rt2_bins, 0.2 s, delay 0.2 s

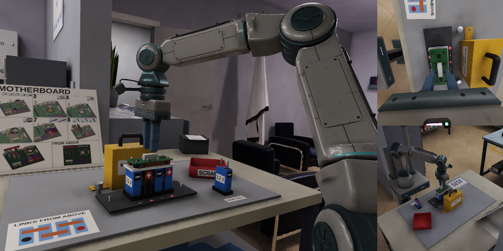R 534 117 151, 0 -1 -100, 100 9 0, 26. Base. Camera -85 383 289, 85 -52 -12, -52 -85 6

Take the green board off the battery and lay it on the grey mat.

0 129 128 125 128 128 128 194 128 128 128
